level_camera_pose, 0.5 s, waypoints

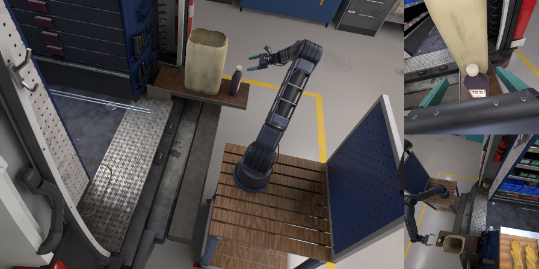R 432 1253 1563, -86 47 18, 20 0 98, 110. Camera 2241, 7 80 60, 100 -9 0
R608813641414547518520500598110

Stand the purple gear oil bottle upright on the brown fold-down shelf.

R616807639414547518520500598110
